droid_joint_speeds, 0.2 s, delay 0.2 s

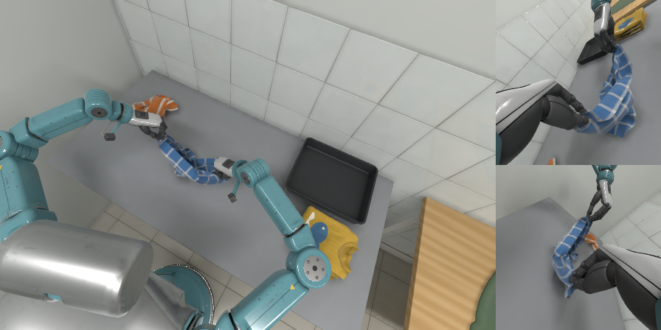R joints 106 34 -79 97 99 -60 -11, 552 -36 938, 3 8 -100, 29 95 8, 0, tips 10 45 124, 21 48 125, 5 52 127. L joints 116 64 -84 105 101 -61 -3, 565 240 982, 7 -7 -100, -71 70 -10, 0, tips 17 -40 125, 21 -54 126, 2 -46 124. Torso joints 166. Base. Camera 250 -228 1692, 45 16 -88, 45 -89 7

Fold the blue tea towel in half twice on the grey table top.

[0.12, 0.12, 0.09, -0.19, 0.09, -0.06, -0.02, 1.00, 0.000, 0.000, 0.000, 0.000, 0.000, 0.000, 0.000, 0.000, 0.000, 0.04, -0.17, 0.08, -0.27, 0.05, -0.01, -0.09, 1.00, 0.000, 0.000, 0.000, 0.000, 0.000, 0.000, 0.000, 0.000, 0.000, -0.001, 0.000, 0.000, 0.00]
